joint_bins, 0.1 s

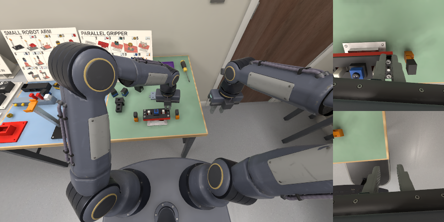R joints 14 1 18 120 -23 62 15, 337 -249 172, 0 0 -100, 0 -100 0, 32. L joints -39 47 -6 93 -15 52 38, 431 -40 79, 1 0 -100, -13 -99 0, 9. Torso joints 431. Base. Head -4 58. Camera 41 -6 670, 53 -4 -85, -7 -100 0

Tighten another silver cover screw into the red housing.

128 128 128 128 128 128 128 73 135 128 139 128 119 130 91 14 128 128 128 128 128 128
